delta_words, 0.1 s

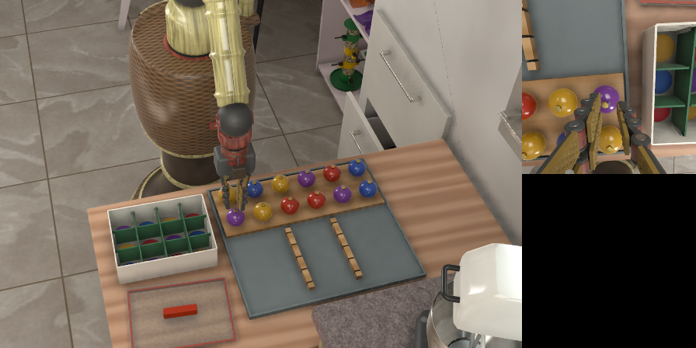R -27 1444 1261, -1 100 0, -97 0 -25, 20. Base. Camera 1557, 2 73 68, 100 -3 0

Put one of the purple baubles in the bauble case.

R right 7 down 10 away 3 tipaway 0 B500500500
